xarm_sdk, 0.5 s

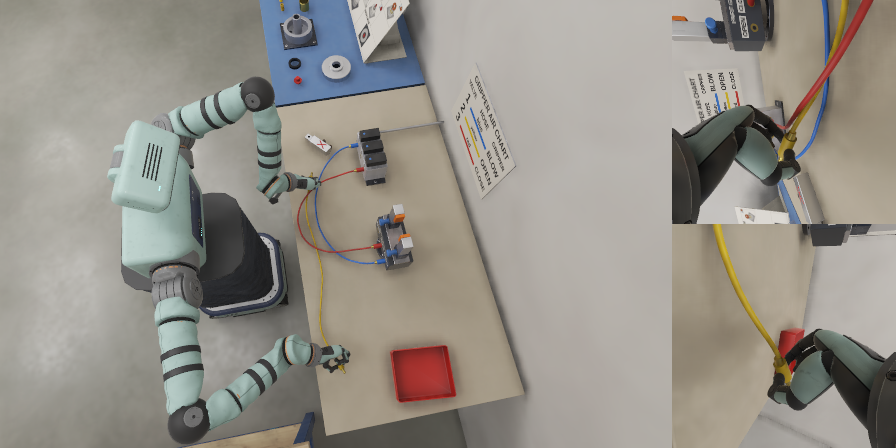R 449 -506 64, 26 -67 -70, 93 36 0, 6, tips 14 26 90, 15 50 92, 5 37 56. L 459 138 64, 28 63 -72, -92 40 -1, 5, tips 15 -26 91, 15 -49 92, 6 -37 54. Base. Camera 445 -431 1227, 6 31 -95, 98 -18 0
right.set_servo_cartesian([449.2, -506.3, 63.5, 179.8, 45.7, 110.9])
right.set_gripper_position(58)
right.move_thumb(14.3, 25.5, 90.2)
right.move_index(15.0, 50.4, 91.8)
right.move_middle(5.2, 36.9, 55.9)
left.set_servo_cartesian([458.6, 138.1, 64.2, -179.4, 43.7, -113.1])
left.set_gripper_position(51)
left.move_thumb(14.6, -25.8, 90.6)
left.move_index(15.1, -49.5, 92.0)
left.move_middle(5.6, -36.8, 54.5)
base.move(0.0, 0.0, 0.0)

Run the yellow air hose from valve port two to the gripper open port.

right.set_servo_cartesian([516.3, -410.3, 94.0, 179.2, 46.4, 131.8])
right.set_gripper_position(0)
right.move_thumb(15.7, 30.0, 88.7)
right.move_index(16.0, 45.9, 89.7)
right.move_middle(5.2, 37.4, 54.4)
left.set_servo_cartesian([521.2, 172.2, 92.3, -178.8, 44.7, -133.0])
left.set_gripper_position(0)
left.move_thumb(15.1, -32.1, 88.0)
left.move_index(16.1, -43.3, 88.7)
left.move_middle(5.6, -37.3, 53.4)
